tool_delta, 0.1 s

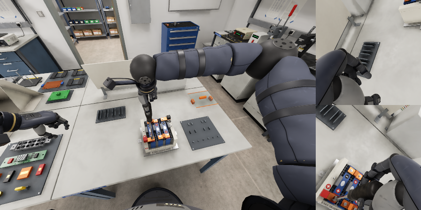R -46 370 310, 12 96 -26, -19 28 94, 22, tips 15 26 124, 24 62 125, 7 64 125, -10 43 56, -22 42 51. L -418 432 238, 0 100 0, -53 0 -85, 19, tips 15 -23 125, 16 -70 125, 6 -43 74, -10 -40 66, -21 -39 59. Base. Camera 675, 0 74 67, 100 0 0

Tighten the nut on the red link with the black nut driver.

R497470506480503501485t502524493i498490496m499489496r500500499l501499501 L500500500500500500499t500500500i500500500m500499500r500500500l500500500 B500500500
